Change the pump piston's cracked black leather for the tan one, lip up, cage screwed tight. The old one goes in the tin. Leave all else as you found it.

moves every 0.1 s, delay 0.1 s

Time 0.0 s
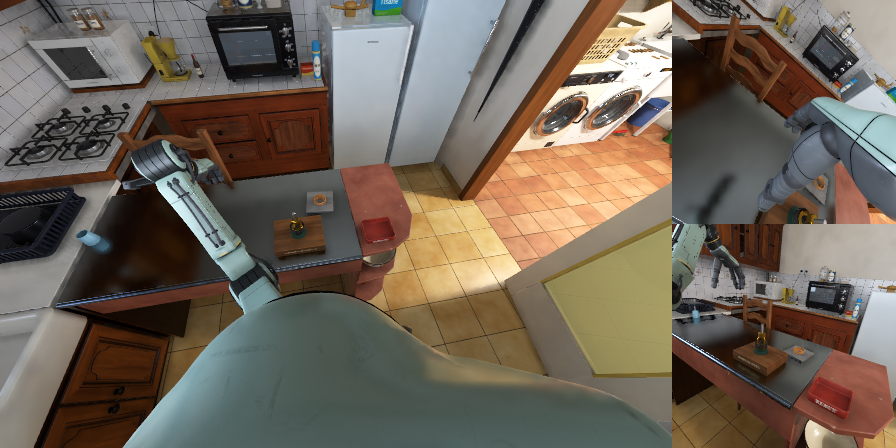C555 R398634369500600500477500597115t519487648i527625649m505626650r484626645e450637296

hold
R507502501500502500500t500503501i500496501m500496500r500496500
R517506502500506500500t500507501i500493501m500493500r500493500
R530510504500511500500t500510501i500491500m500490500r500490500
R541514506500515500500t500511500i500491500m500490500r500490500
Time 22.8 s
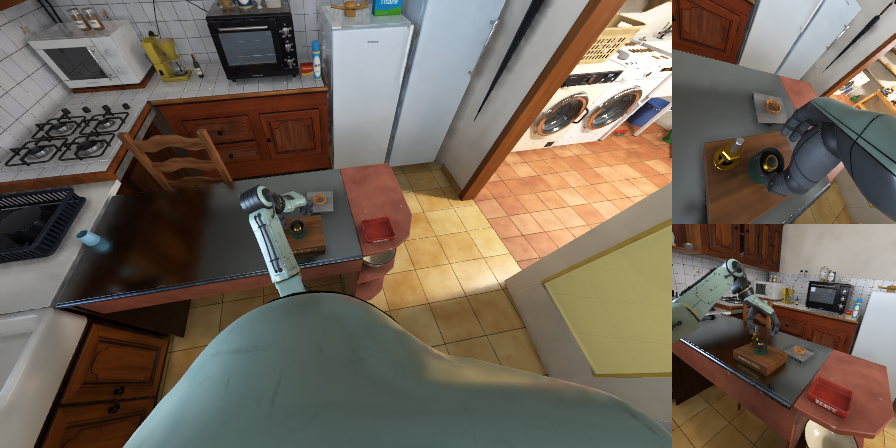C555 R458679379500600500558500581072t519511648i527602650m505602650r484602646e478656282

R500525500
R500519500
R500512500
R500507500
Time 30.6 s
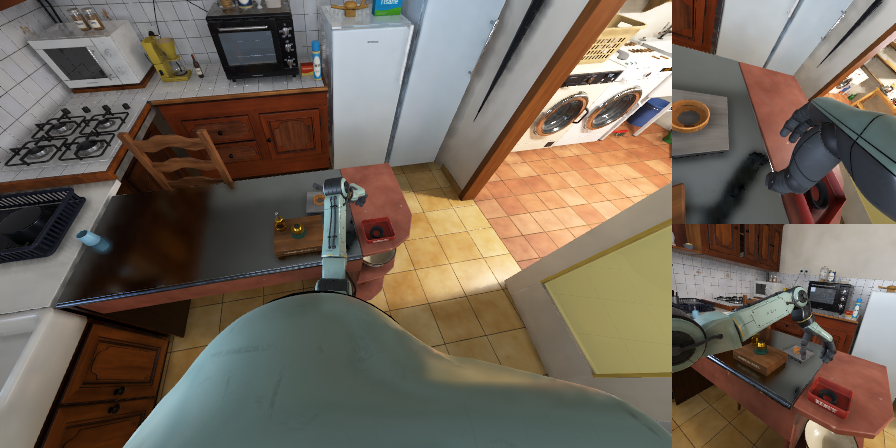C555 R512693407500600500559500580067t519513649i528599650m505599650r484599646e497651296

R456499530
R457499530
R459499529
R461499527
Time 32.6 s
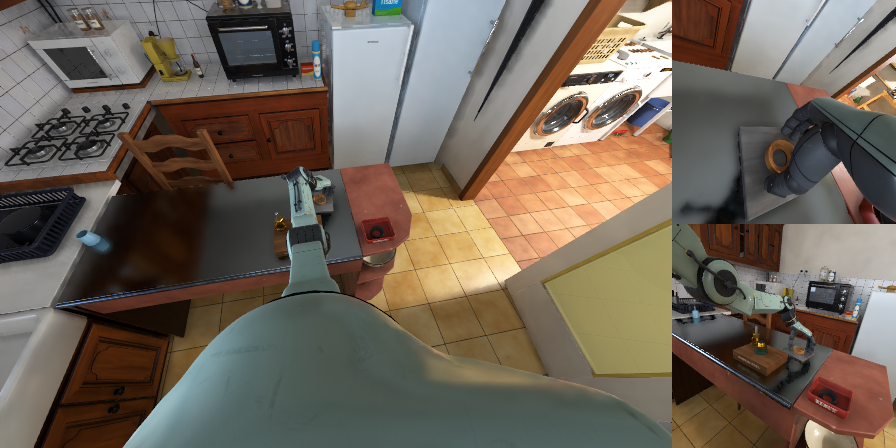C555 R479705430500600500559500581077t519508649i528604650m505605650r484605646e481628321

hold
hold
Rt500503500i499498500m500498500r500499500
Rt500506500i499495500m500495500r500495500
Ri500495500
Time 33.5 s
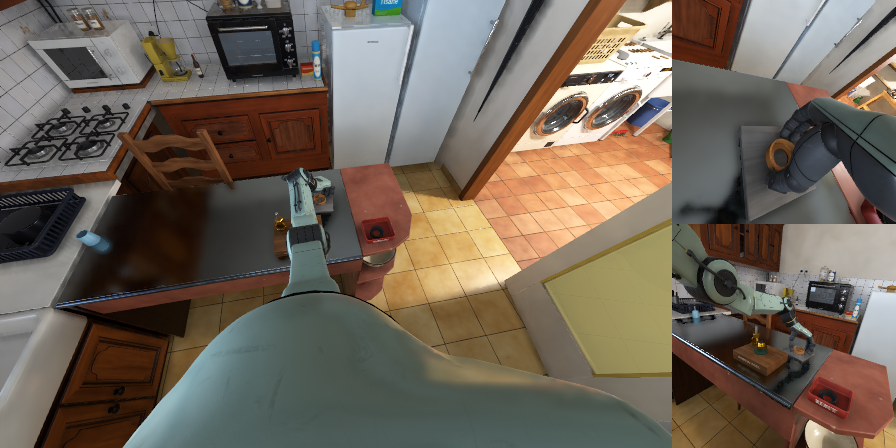C555 R479706430500600500559500581064t519515649i527597650m505600650r484599646e481628321

Rt500504500i500495500m500495500r500495500
Rt500504500i500495500m500495500r500495500
Rt500504500i500495500m500495500r500495500
Rt500499500i500495500m501500500r500495500
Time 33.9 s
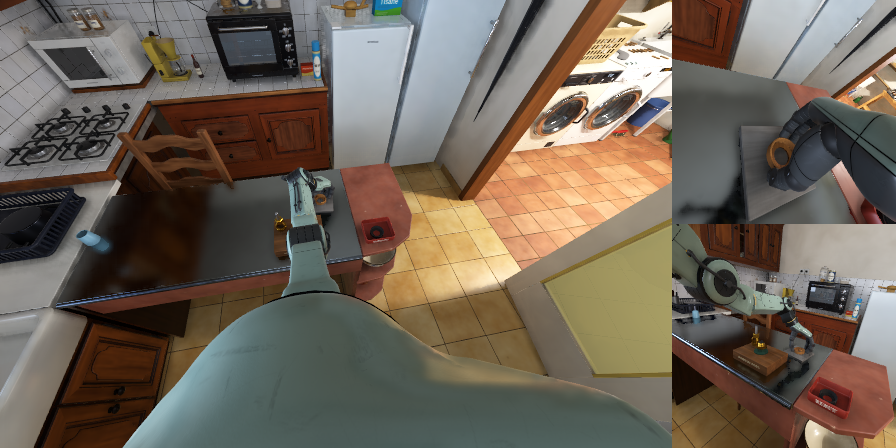C555 R479706430500600500559500581056t519518649i527593650m505594650r484592646e481628321

Ri500499500m500501500r500494500
Rt500506499i500497499m500498499r500498500
Rt501513498i500494499m500496499
R499500500t501517498i500491499m500495499
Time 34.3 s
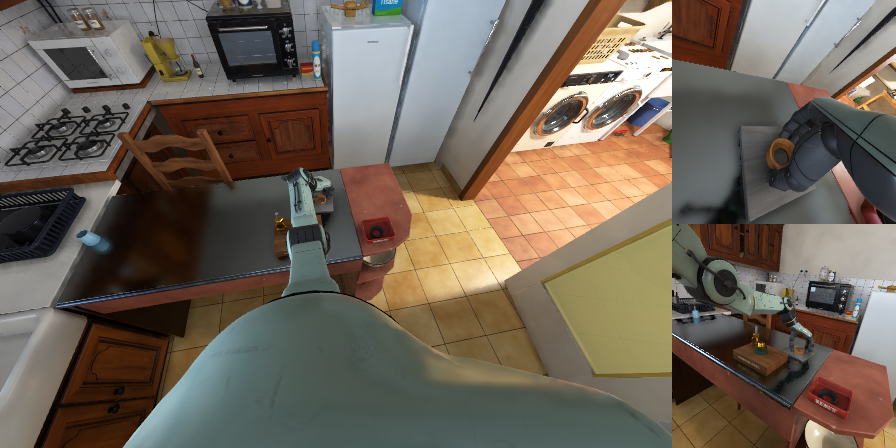C555 R479706430500600500559500581055t519518649i527592650m505594650r484586646e481628321

R499494500t501515498m500495499
R499486500i500490499m500493499r500499500
R499476497
R498469493
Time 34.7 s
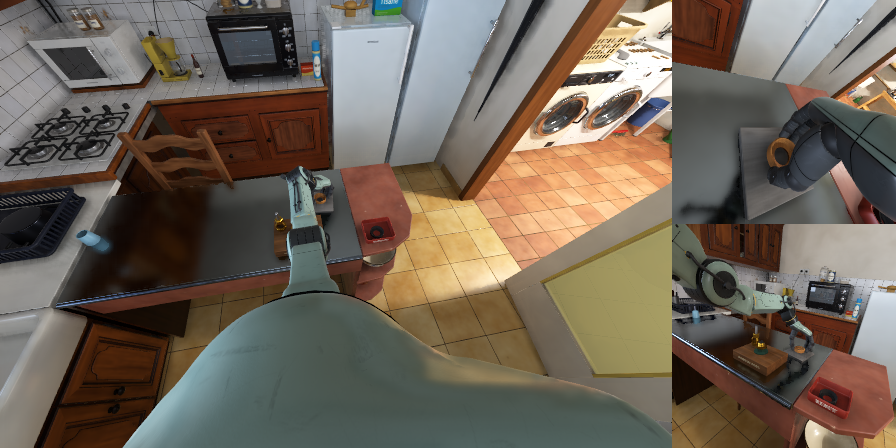C555 R479703430500600500559500581052t520521648i527591650m505593650r484587646e481629320

R495467486
R492469479
R490471474
R488472469
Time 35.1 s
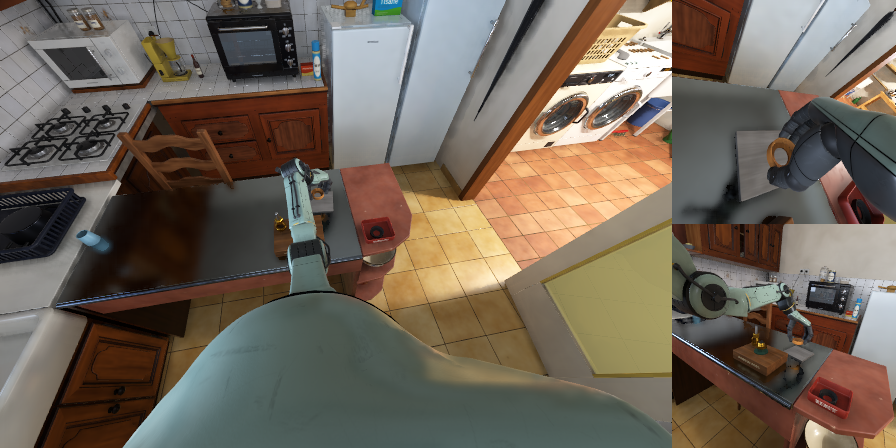C555 R476689424500600500559500581052t520521648i527591650m505593650r484586646e481637313

R486473465
R484478459
R481485453
R480492450
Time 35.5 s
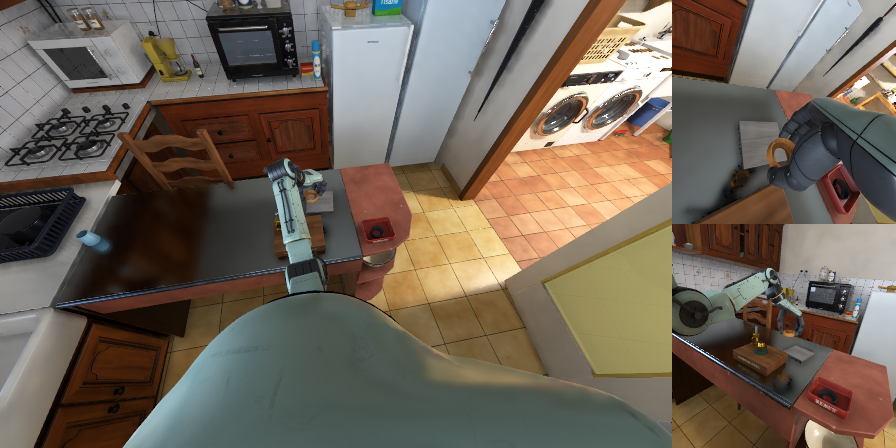C555 R470678409500600501559499581052t520521648i527591650m505593650r484586646e480645302

R480497450499499500500
R481501452
R483506457
R489512472
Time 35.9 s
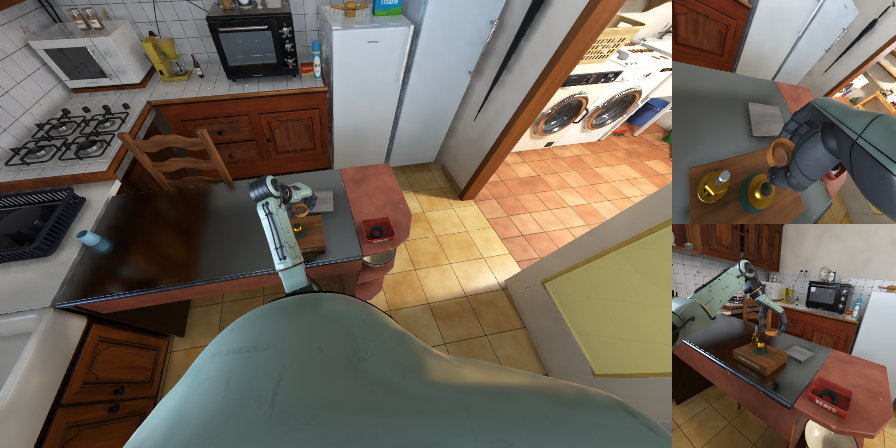C555 R462676387500600501558499582052t520521648i527591650m505593650r484586646e479654287

R495517487
R498516497
R499510500
R500504500499500500500t499515498
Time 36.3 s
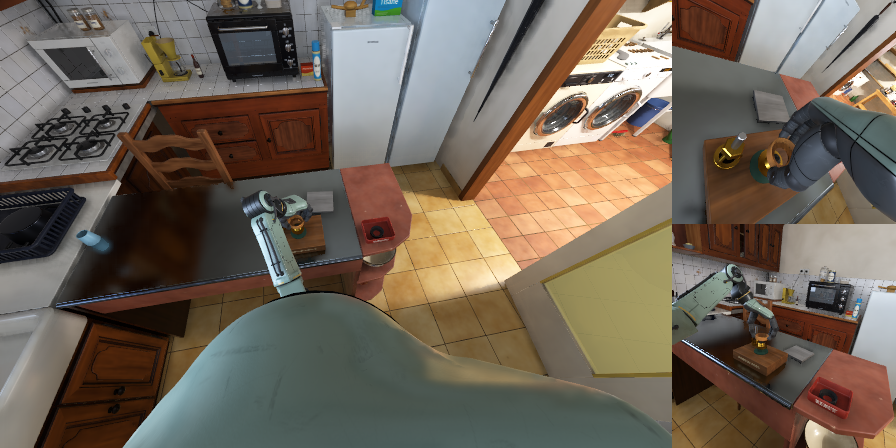C555 R459681379500600501558499581052t520521648i527591650m505593650r484586646e479657280

hold
hold
hold
R500502500
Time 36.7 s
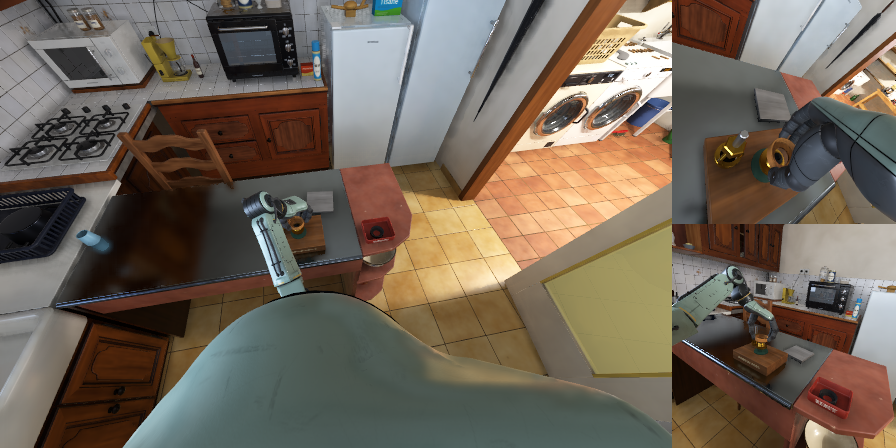C555 R459683379500600500558500581052t519521648i527590650m505593650r484586646e479657280

R499505499
R499507498
R500508499
R500508500
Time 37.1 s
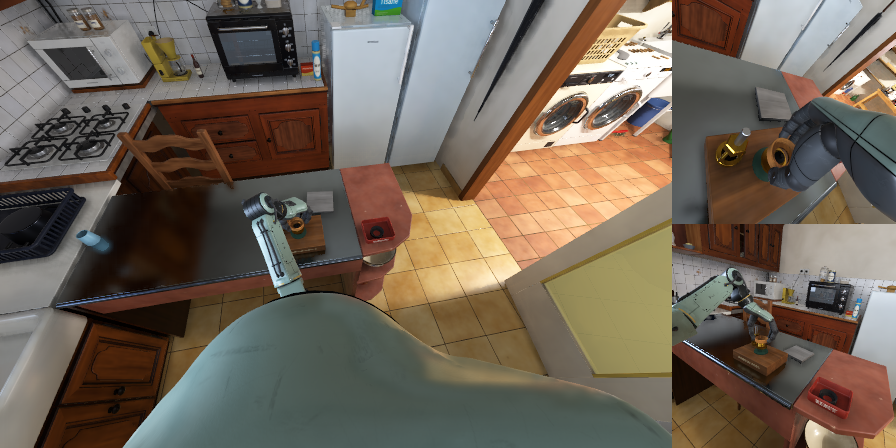C555 R458685379500600500558500581052t519520648i527590650m505593650r484586646e479658279

R500508500
R500508500t502515498
R500508500
R500506500
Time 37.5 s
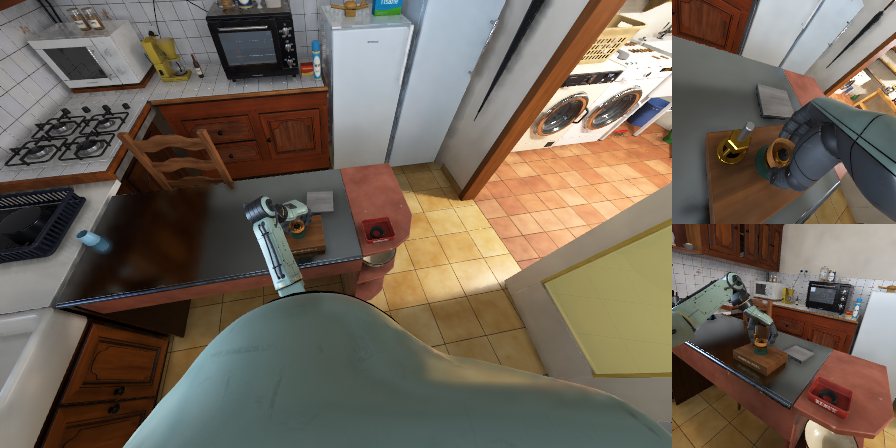C555 R458688379500600500558500581052t519520648i527590650m505593650r484586646e480658278

R500503500
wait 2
Rt500508499i500496499m500497499
Rt500499500i500499500m500499500
R500500500500501500500i500501500m500501500r500501500
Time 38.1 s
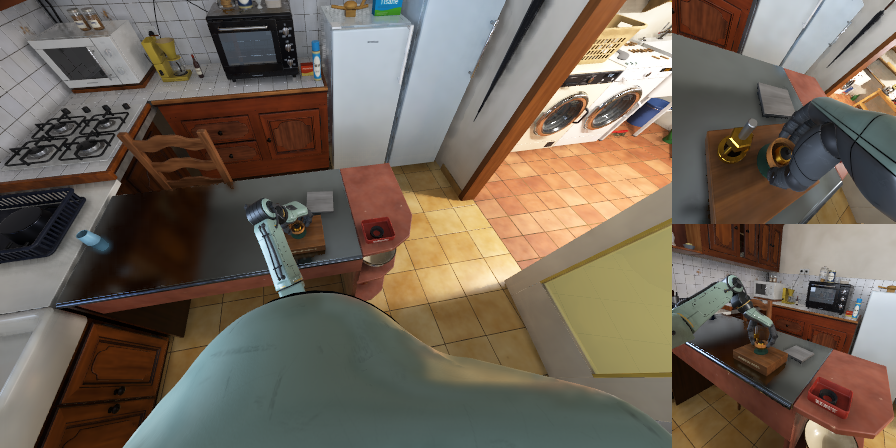C555 R458690379500600500558500581053t520520649i528591650m505593650r484586646e480658278

hold
Rt500499500i500501500m500501500r500502500
R500499500i500501500m500502500r500502500
R500492500t500496500i500505500m500505500r500505500
R500484500500499500500m500504500r500504500
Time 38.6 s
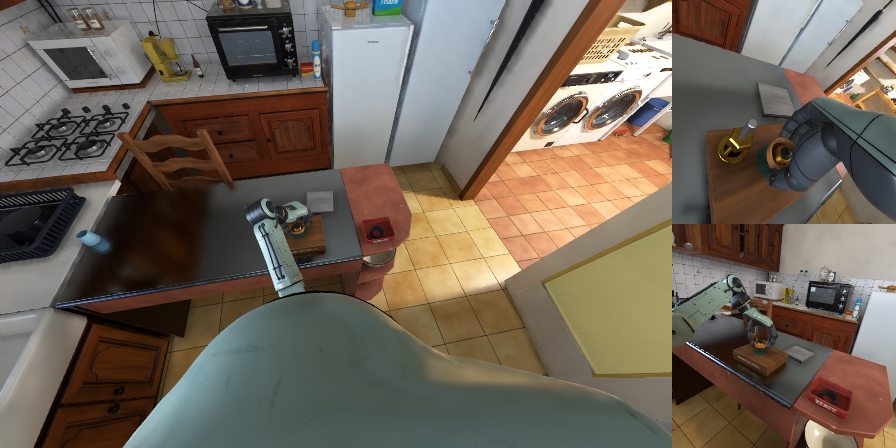C555 R458690379500600500559500581057t520518649i528592650m505595650r484588646e480658278

R500474500t500498500m500501500r500504500
R499467500500499500500r500505500
R496465501500494500500r500506500
R492469502500487500500
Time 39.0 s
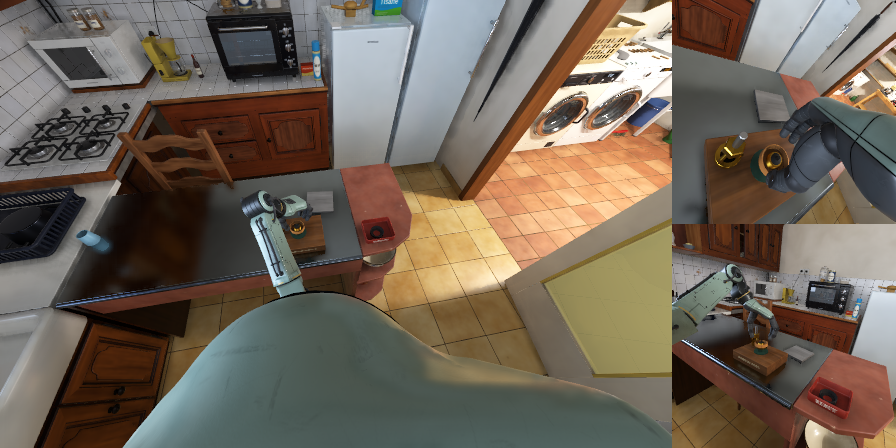C555 R458679379500600500558500582063t519515649i528597650m505598650r484593646e479657281

R488480503500479500500
R484491504499474500500
R483497504500472500500t500501500
R483499504500471500500
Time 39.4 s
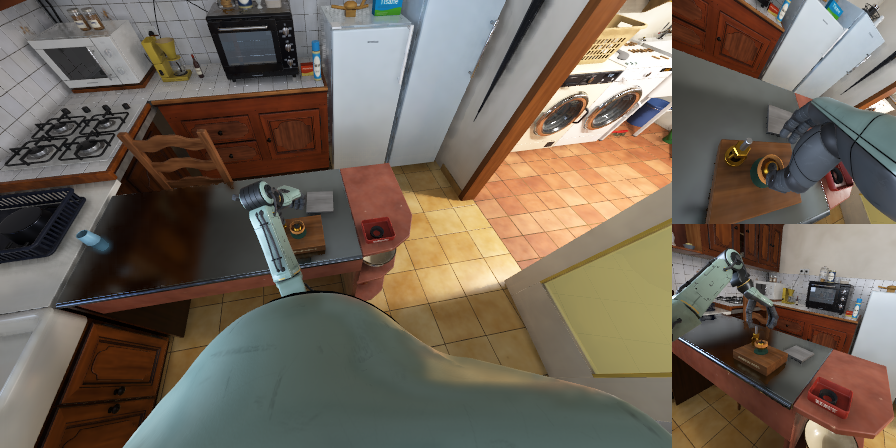C555 R453670380500600500532500595063t519515649i528597650m505597650r484598646e479656283

R483501504500471501500
R483501505500471501500
R484501505500472501500
R485500504500475501500
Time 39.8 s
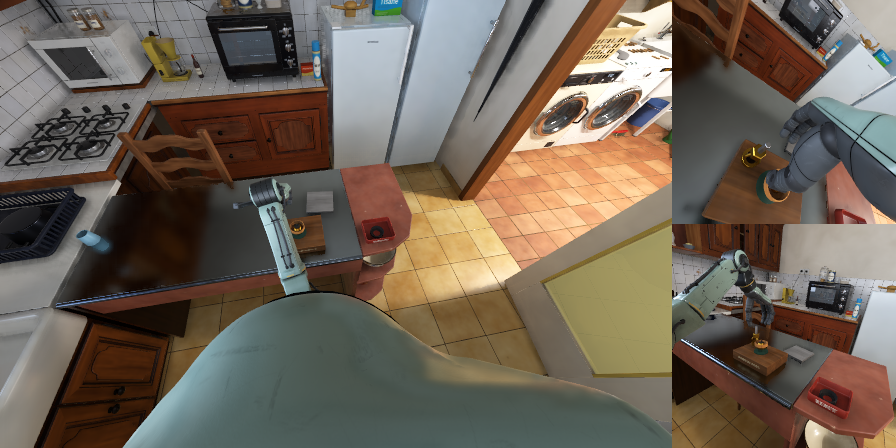C555 R445669382501600500487500599062t520516649i528597650m505597650r484598646e481656284

R489500503500482501500
R493500502500489501500
R497501501500494501500
hold
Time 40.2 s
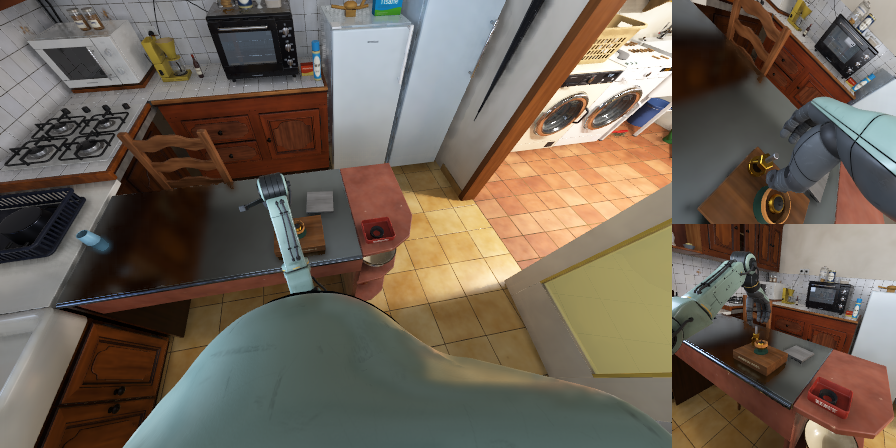C555 R440669383500600500460500591062t520516649i528597650m505597650r484598646e482655287

hold
R500505500500497500500t500502500i500498500m500498500r500498500
R499511499500495500500t500505500i500495500m500495500r500495500
R500517499500496500500t500508500i500491500m500492500r500491500
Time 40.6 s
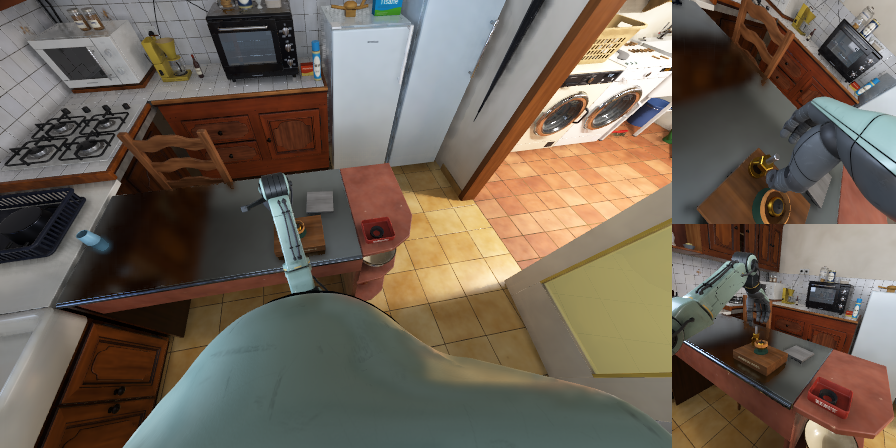C555 R440670384500600500456500590061t520516649i528597650m505597650r484597646e482655288

R500520500t500504500i500495500m500495500r500495500
R500521500t500504500i500495500m500495500r500495500
R500521500t500503500i500496500m500496500r500496500
R500520500t500503500
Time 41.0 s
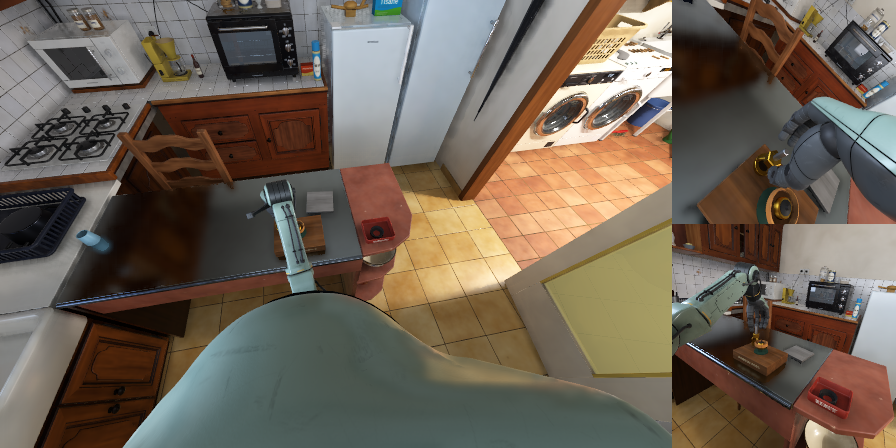C555 R440679383500600500453500588048t520522649i528589650m505589650r484590646e483656285

R500518500t500501500m500499500
R500513500t500506499i500496499m500498499
R500509500t500502500i499500500m500499500
R500504500t500504500i500498500m500498500
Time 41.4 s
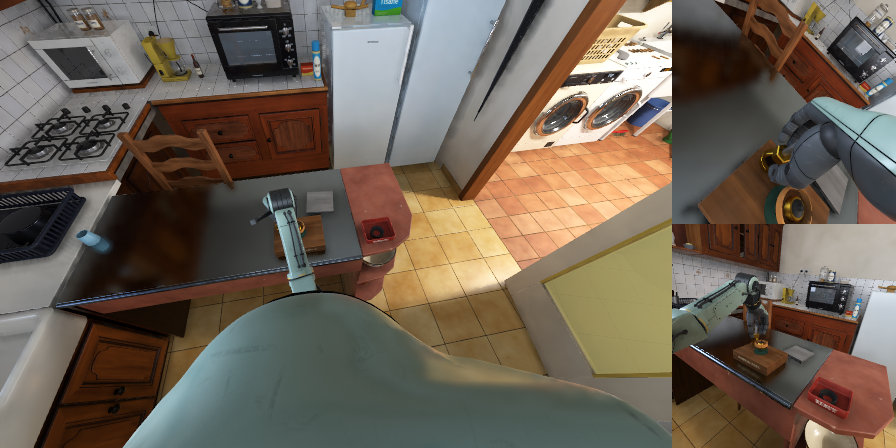C555 R440686383500600500453500588040t520526648i528585650m505586650r484586646e484657282

Rt500499500i500502500m500500501
hold
Rm500501500
Rt500501500i500499500m500498499r500498500
Rt500504500i500496500m500494499r500494500
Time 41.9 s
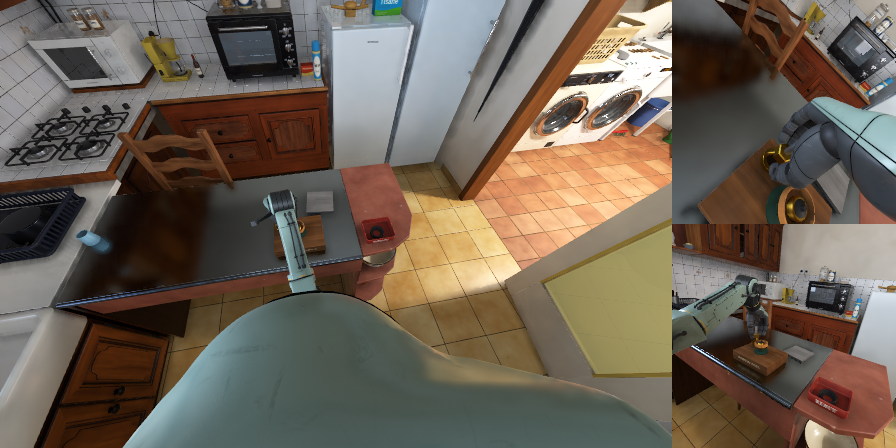C555 R440687383500600500453500588039t520527648i527585650m505585650r484586646e484657282

Rm500495500
Rt500503500i500496500m500496500r500494500
Rt500503500i500496500m500496500r500494500
Ri500496500m501500500r500494500
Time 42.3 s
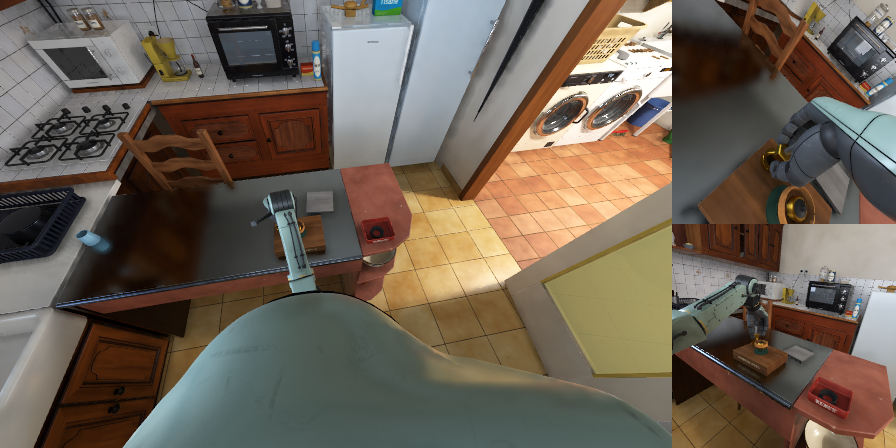C555 R440687383500600500453500588030t520531648i527581650m505580650r484579646e484657282

Rt500503500i500496500m500501500r500494500
Rt499503500i500496500m500501500r500494500
Rt499503500i500501500r500494500
Rt500504500r500494500
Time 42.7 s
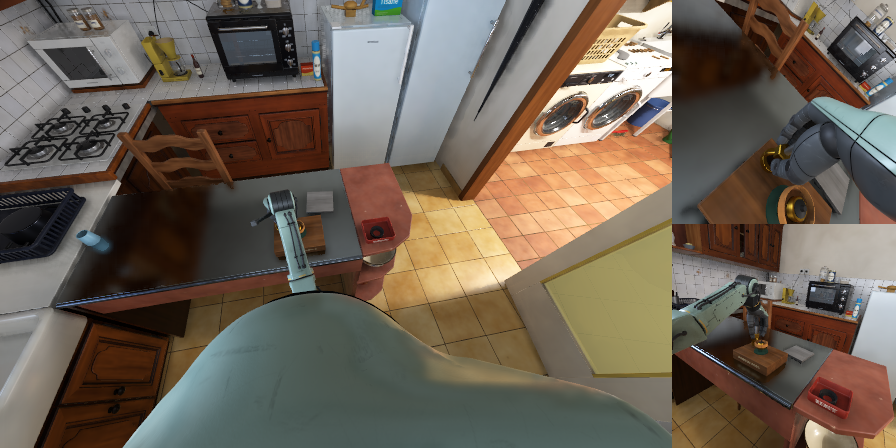C555 R440687384500600500453500588025t520535648i527577650m505581650r484571646e484657282

Rr500494500
Rt500505499i500496499m500498499r500506499
Rt501514496i500490498m500495498
Rt502519494i499488497m500493498r500507500
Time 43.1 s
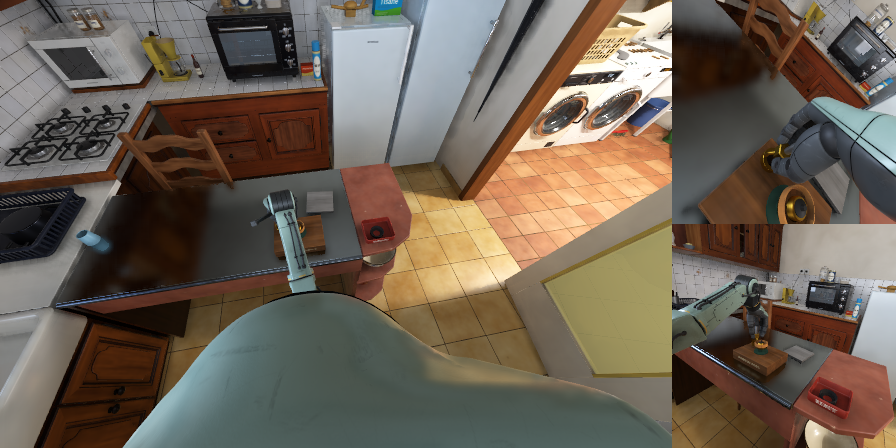C555 R440687383500600500453500588023t520537648i527578650m505580650r484570645e484657282

R500499500t502522492i499487496m500493497
R500493500t503525490i499486495m501492497
R500486500t502525491
R500477500t503527489i499483494m501490496
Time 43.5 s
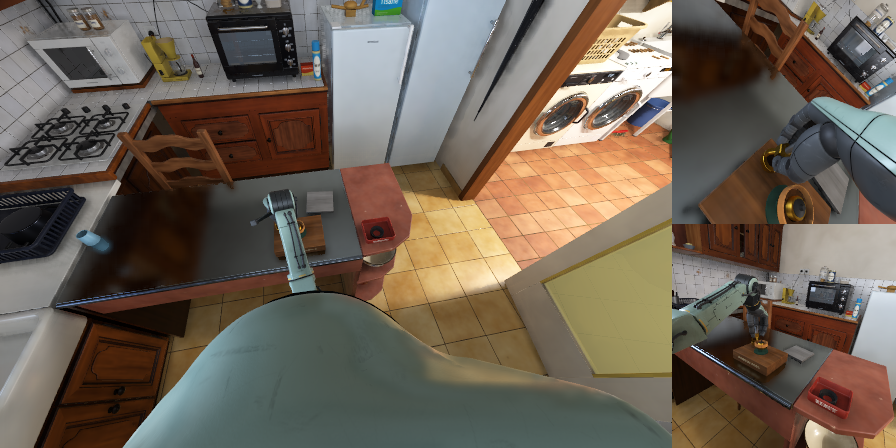C555 R440687383500600500453500588019t520539647i527576650m505580649r484574646e484657282

R501470500500499500500t503531487i499481493m501489496
R504467499500497500500t504534485i499479492m501488496
R509471497500494500500
R519481494500488500500m500487495
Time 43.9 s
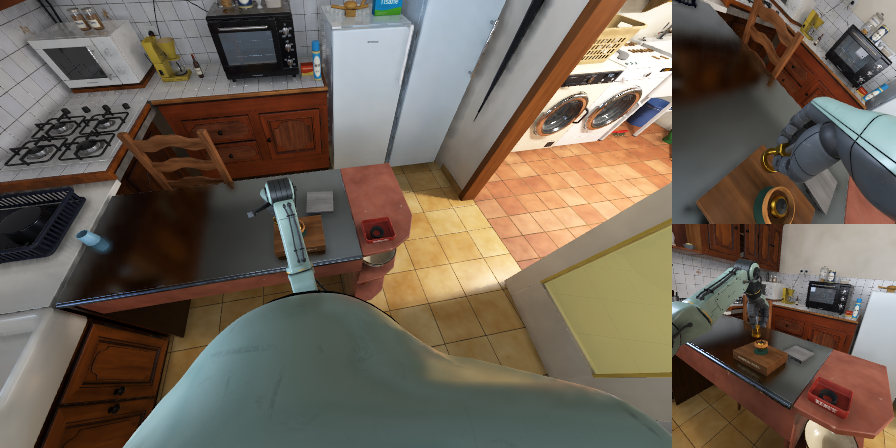C555 R441674383500600500450500587019t520540647i527576649m505580650r484574646e484656286

R529489491500482500500i500478492
R535495488499478500500
R535500488499478500500
R526505492500483500500
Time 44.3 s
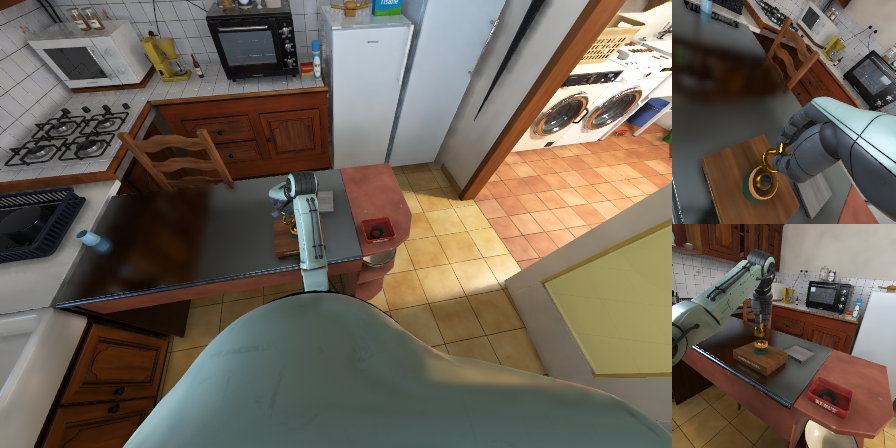C555 R453670379500600500428500569018t520541647i528576649m504580650r484574646e489655287

R516509495499490500500
R507509497499495500500
R502506499
R500502500500500499500
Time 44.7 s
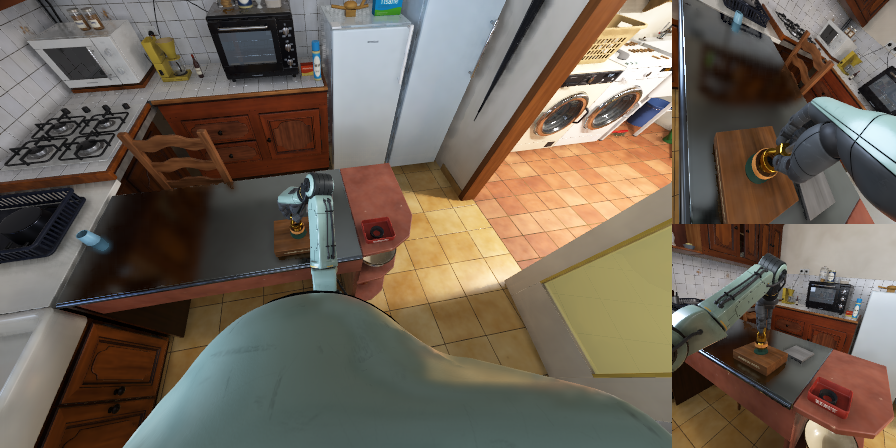C555 R460673377499600500419499559018t520541647i528575649m504580650r484574646e494656287

hold
R500500500
hold
hold
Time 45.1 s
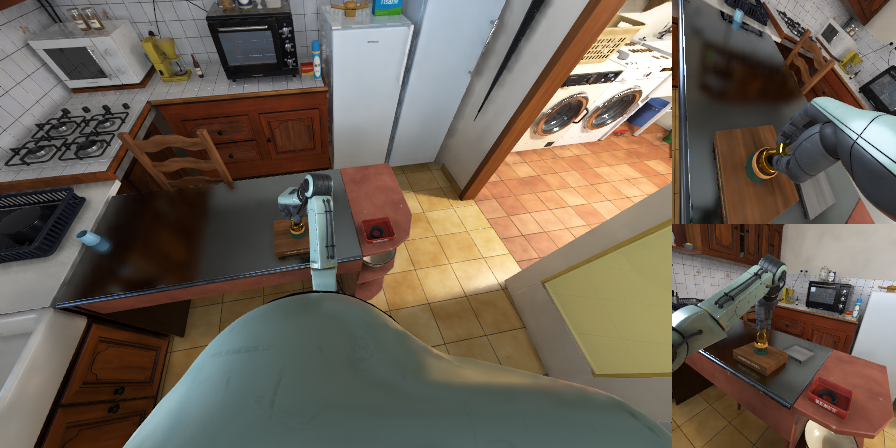C555 R460674377500600500419500559018t520541647i528575649m504580650r484574646e493656287

hold
R500500499
R499502499
R499503499
R500504499
R500504500
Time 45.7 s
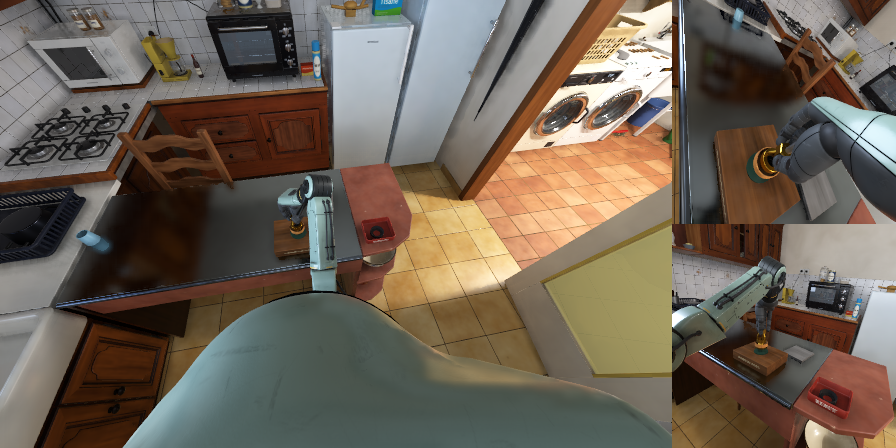C555 R459675377500600500419500559018t520541647i528575649m504580650r484574646e493656286

R500503500
R500502500
R500502500
R500502500
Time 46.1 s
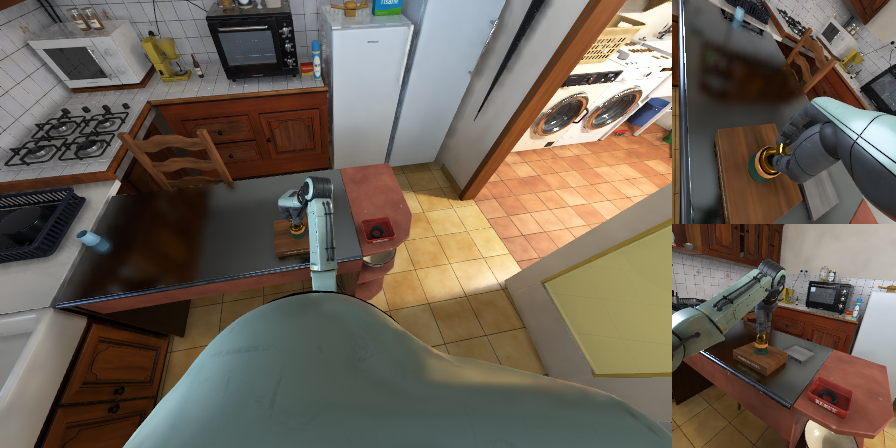C555 R459677376500600500419500559018t520541647i528575649m504580650r484574646e493657286

hold
hold
R499500500500512500500
R499501500500525500500
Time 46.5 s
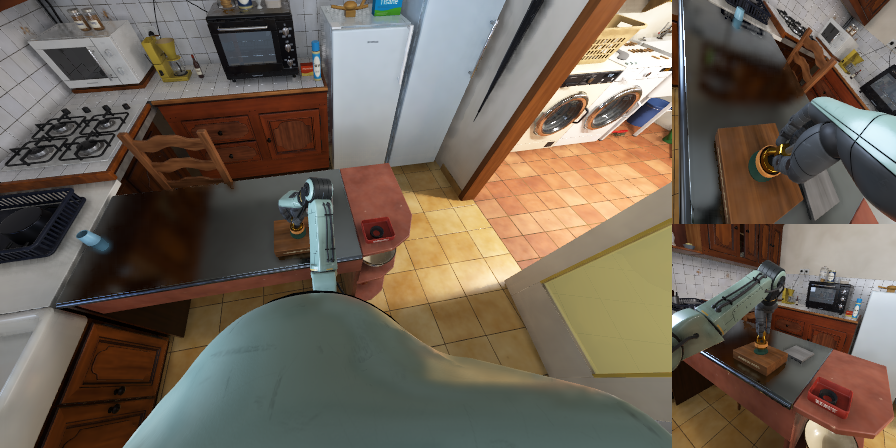C555 R459677377500600500419500559018t520540647i528574649m504579649r484574646e493657285

R498501501500532500500
R498501501500536500500
R498501501500537500500
R498501502499537499500
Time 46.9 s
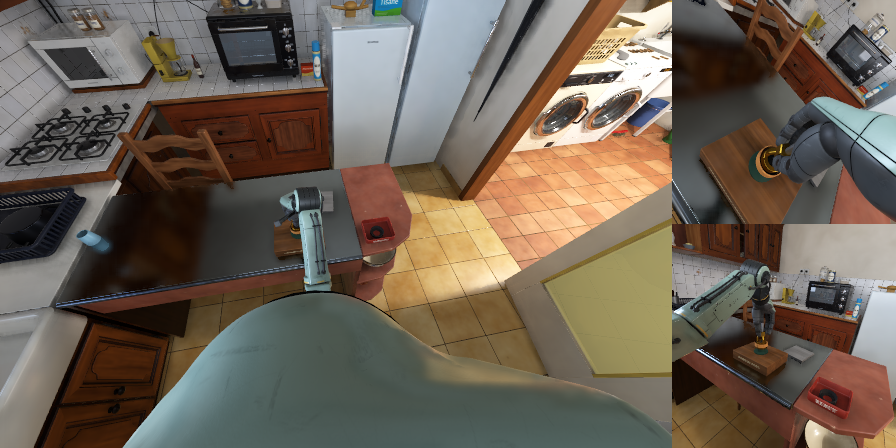C555 R459677377499600500447499585018t519540647i529574649m504580649r484574646e491660277

R499501502499537499500
R499501502500538499500
R500501502500538500500
R500501502499537500500
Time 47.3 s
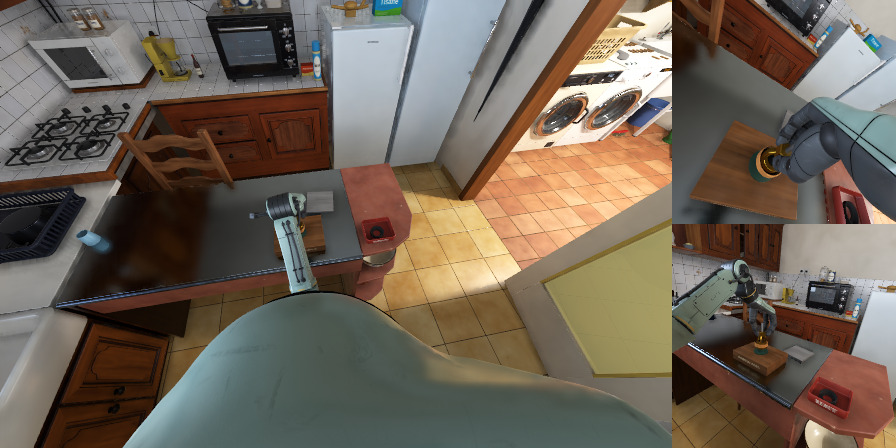C555 R458677378500600501509499600018t519540647i529574649m504580649r484574646e486660275

R500501502499537500500
R501501502499537500500
R501501502499537500500
R502500502499536500500
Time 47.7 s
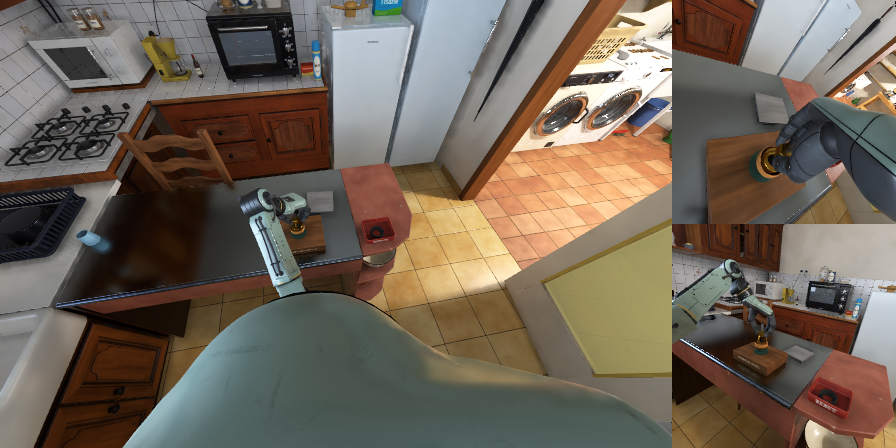C555 R458677378500600501562500579018t520540647i529574649m504580649r484574646e478656282

R502500501499529500500
R502500501499520500500
R501498500499510500500t503533486m502487495
R501496500
